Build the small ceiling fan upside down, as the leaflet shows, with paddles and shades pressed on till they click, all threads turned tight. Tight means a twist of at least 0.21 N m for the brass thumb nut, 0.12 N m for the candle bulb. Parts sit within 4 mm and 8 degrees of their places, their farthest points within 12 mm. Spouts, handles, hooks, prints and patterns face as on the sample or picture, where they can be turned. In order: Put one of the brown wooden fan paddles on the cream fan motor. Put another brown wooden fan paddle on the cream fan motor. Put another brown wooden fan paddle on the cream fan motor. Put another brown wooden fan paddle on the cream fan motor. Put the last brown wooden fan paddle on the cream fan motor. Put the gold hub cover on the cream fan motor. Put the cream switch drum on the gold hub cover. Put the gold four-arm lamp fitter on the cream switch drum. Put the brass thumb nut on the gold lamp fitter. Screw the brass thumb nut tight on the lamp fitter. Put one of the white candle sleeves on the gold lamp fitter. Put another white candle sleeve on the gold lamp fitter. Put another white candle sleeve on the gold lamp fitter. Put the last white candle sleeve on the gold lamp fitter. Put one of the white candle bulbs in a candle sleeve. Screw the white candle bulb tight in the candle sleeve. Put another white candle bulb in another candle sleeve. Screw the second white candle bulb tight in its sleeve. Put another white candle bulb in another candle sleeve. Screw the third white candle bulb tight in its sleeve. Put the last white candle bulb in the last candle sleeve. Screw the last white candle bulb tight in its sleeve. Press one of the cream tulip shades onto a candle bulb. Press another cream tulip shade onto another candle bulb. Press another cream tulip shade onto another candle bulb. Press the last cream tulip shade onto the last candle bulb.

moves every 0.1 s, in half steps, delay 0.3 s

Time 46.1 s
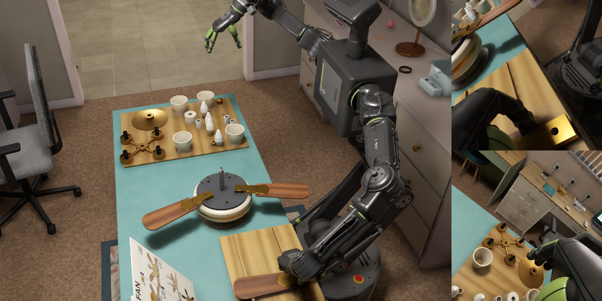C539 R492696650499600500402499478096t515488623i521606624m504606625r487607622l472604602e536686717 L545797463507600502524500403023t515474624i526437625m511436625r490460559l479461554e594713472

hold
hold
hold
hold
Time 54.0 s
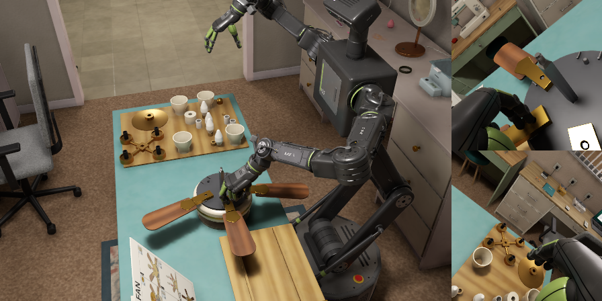C539 R492696650499600500402499478096t515488623i521606624m504606625r487607622l472604602e536686717 L500773525500600500597500525049t515485624i524422625m506422625r491460565l479461558e574701478

L502542498m501499501
L502542498i500498501m501498502
hold
Li501496502m501496503
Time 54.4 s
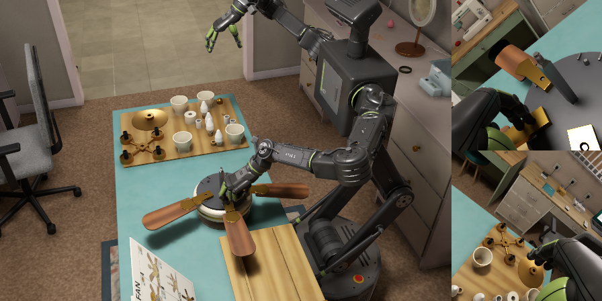C539 R492696650499600500402499478096t515488623i521606624m504606625r487607622l472604602e536686717 L499774525496600500597504525046t515485624i523424624m506424624r491460566l479461559e573703478

Li501495502m502495503
L506536499t500501500i501493502m502493503
L504516498i501492501
L507490493501498488500i501492501m502492502
L515464472501488492500
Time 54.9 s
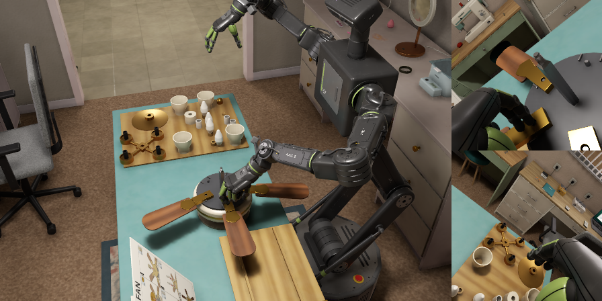C539 R492696650499600500402499478096t515488623i521606624m504606625r487607622l472604602e536686717 L499774525495600499597505525046t515485624i523425625m506424624r491460566l479461559e573703478

L528444447500476496500i500501500m500499500e561472477
L540454432500466498500i499504499m499503499e571478474
L545476427500462498500m499504499e569492478
L543492424498462498500e567502481
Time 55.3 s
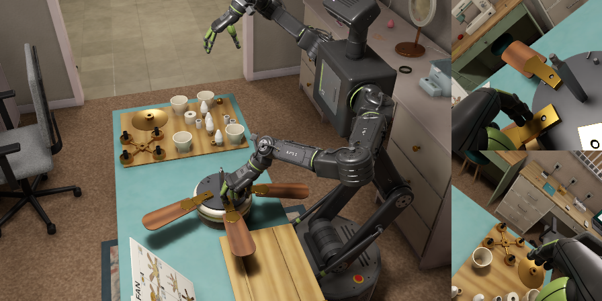C539 R491697650499600500402499478096t515488623i521606624m504606625r487607622l472604602e536686717 L503767519500600499594500534054t515486624i524417626m508417627r491460566l479461559e579700476

L539496422498462498500
L539504422498462498500
L539506424498462498500
L541510424498462498500
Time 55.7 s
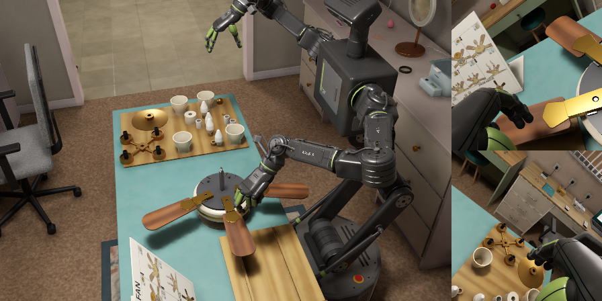C539 R492697650499600500402499478096t515488623i521606624m504606625r487607622l472604602e536687717 L513763502501600499581500559051t515486624i523421625m507420626r491460566l479461559e591699472

L543510422498462498500
L543510422498462498500
L541512424498462498500e555506498
L541514422498462498500
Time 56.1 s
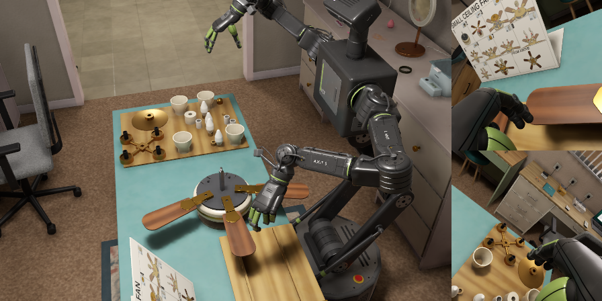C539 R492696650499600500402499478096t515488623i521606624m504606625r487607622l472604602e536686717 L521763488502600499564500577051t515486624i523421625m507420626r491460566l479461559e599701471

L539514424498462498500
L541516424498462496500
L543516424498462496500
L543520422498462498500
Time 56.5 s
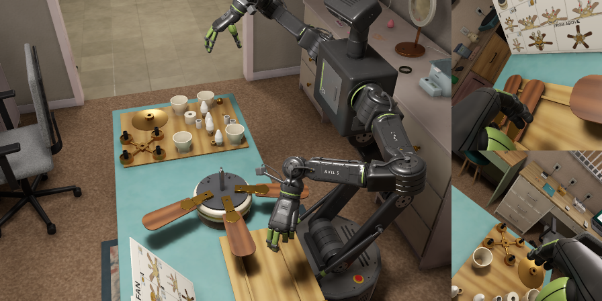C539 R492696650499600500402499478096t515488623i521606624m504606625r487607622l472604602e537686717 L532766469504600499535500594051t515486624i523421625m507420626r491460566l479461559e609704470

L541522422500462498500
L541528424500462498500
L541536426498464498500
L536554434498468498500
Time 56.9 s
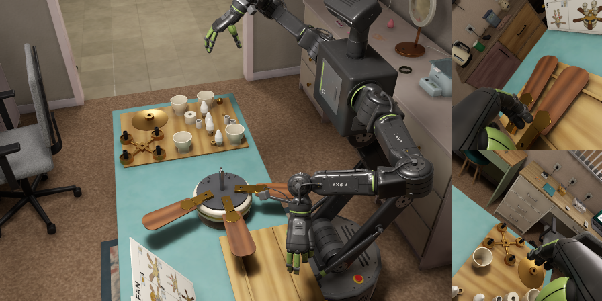C539 R492696650499600500402499478096t515488623i521606624m504606625r487607622l472604602e537686717 L542769452506600500507499600051t515486624i523421625m507420626r491460566l479461559e613705470

L529566443500472498500
L516560468500484498500
L503546488498494500500
L498526500
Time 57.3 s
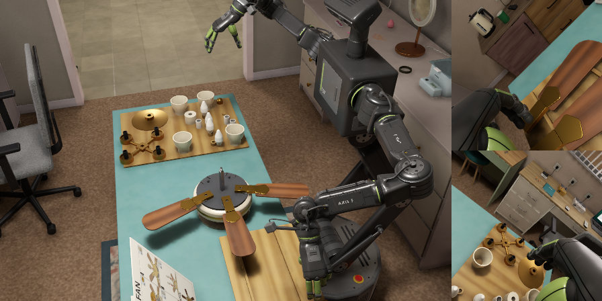C539 R492696650499600500402499478096t515488623i521606624m504606625r487607622l472604602e537686717 L551780437507600502482499598051t515486624i523421625m507420626r491460566l479461559e612706470

hold
hold
hold
hold
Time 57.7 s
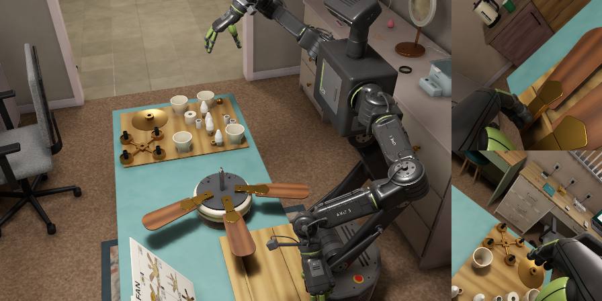C539 R492696649499600500402499478096t515488623i521606624m504606625r487607622l472604602e537686717 L552786436507600502479500598051t515486624i523421625m507420626r491460566l479461559e610707470

hold
hold
L496500502
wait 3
L498520498
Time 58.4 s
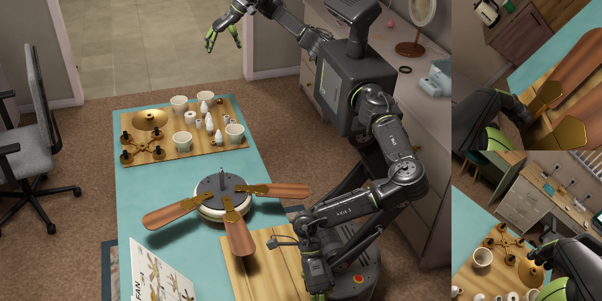C539 R492696650499600500402499478096t515488623i521606624m504606625r487607622l472604602e537686717 L551786436507600501480500598051t515486624i523421625m507420626r491460566l479461559e610707470

L498536498
L498544498e500500498
L496542498500498500500
L496534500
L500526502
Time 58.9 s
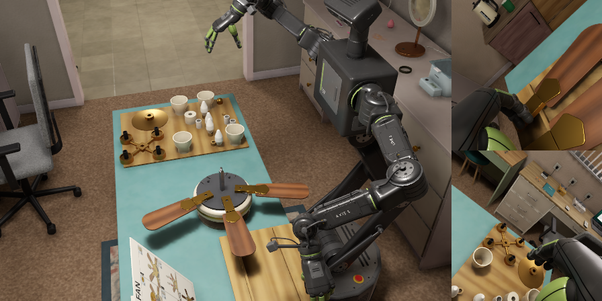C539 R492696650499600500402499478096t515488623i521606624m504606625r487607622l472604602e537686717 L552789436507600502480500598051t515486624i523421625m507420626r491460566l479461559e608708470

L500516502
hold
hold
hold
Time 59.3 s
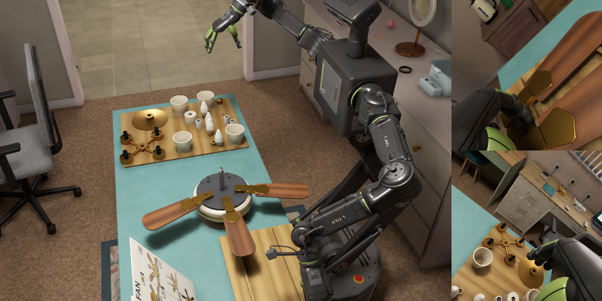C539 R492696650499600500402499478096t515488623i521606624m504606625r487607622l472604602e537686717 L552797436507600502479500598051t515486624i523421625m507420626r491460566l479461559e604708470

Lt500496500i500504500m500506499
hold
Lt500496500i500505500m500505500
Lt500496500i500504500m500504500
Lt500496500i500504500m500504500
